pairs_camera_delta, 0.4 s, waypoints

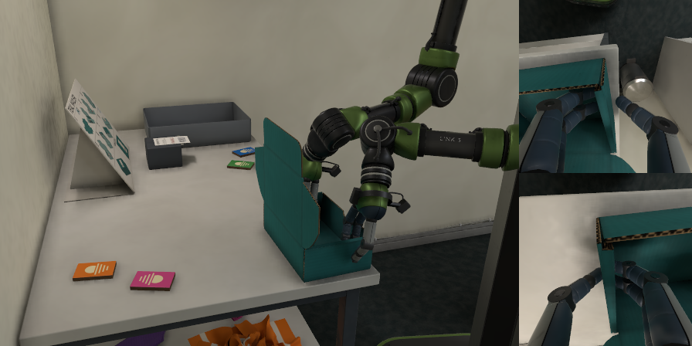R 96 92 1199, -22 95 22, 33 29 -90, 4, tips 0 -9 146, 12 12 145, -12 12 144. L 194 158 992, -25 91 34, 10 38 -92, 24, tips 0 23 145, 12 -20 146, -12 -15 144. Base. Camera 1375, 0 -93 -38

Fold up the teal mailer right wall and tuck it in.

R: position x=-3 y=-4 z=+10 rotation rx=+0.0 ry=+0.1 rz=+0.0 grip=-4 thumb thumb_x=+0 thumb_y=+19 thumb_z=-8 index index_x=+0 index_y=-13 index_z=-6 middle middle_x=+0 middle_y=-16 middle_z=-7 | L: position x=+6 y=-54 z=-64 rotation rx=+0.2 ry=-13.1 rz=-5.5 grip=+12 thumb thumb_x=+0 thumb_y=+4 thumb_z=+1 index index_x=+0 index_y=-6 index_z=+1 middle middle_x=+0 middle_y=-10 middle_z=+2 | base forward=+0 left=+0 turn_left=+0.0
